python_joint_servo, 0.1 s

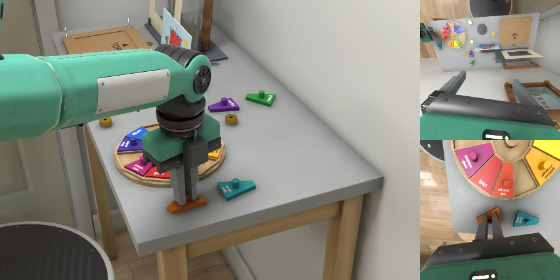R joints 106 71 -122 121 -95 72 -71, 464 -370 823, 0 0 -100, 87 50 0, 11. L joints 138 22 -99 79 -48 107 -120, 516 86 1308, 0 0 -100, 0 100 0, 110. Torso joints 556. Camera 425 -1093 1383, 9 84 -54, 99 -13 -2
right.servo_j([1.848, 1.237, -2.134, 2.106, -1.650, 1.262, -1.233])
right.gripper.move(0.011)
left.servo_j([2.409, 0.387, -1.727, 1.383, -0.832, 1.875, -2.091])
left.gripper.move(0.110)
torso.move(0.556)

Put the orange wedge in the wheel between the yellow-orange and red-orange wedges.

right.servo_j([1.855, 1.241, -2.128, 2.109, -1.642, 1.274, -1.236])
right.gripper.move(0.000)
